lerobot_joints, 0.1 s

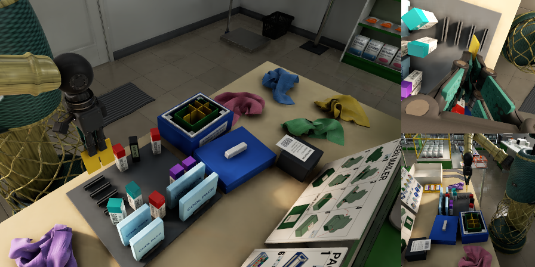R joints 144 53 41 125 -66 -73 -5, 581 -262 201, 1 0 -100, -86 50 -1, 2. Torso joints 598. Base. Camera 968 -676 756, -16 70 -69, 96 28 6
{"j1.pos": 144.3, "j2.pos": 52.9, "j3.pos": 41.0, "j4.pos": 125.2, "j5.pos": -66.2, "j6.pos": -72.5, "j7.pos": -4.5, "grip.pos": 2, "t1.pos": 598.3, "forward.pos": 0.0, "left.pos": 0.0, "turn_left.pos": 0.0}

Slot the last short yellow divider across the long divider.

{"j1.pos": 144.2, "j2.pos": 46.4, "j3.pos": 42.5, "j4.pos": 121.6, "j5.pos": -61.2, "j6.pos": -71.0, "j7.pos": 8.2, "grip.pos": 0, "t1.pos": 597.2, "forward.pos": -0.1, "left.pos": 0.0, "turn_left.pos": 0.0}
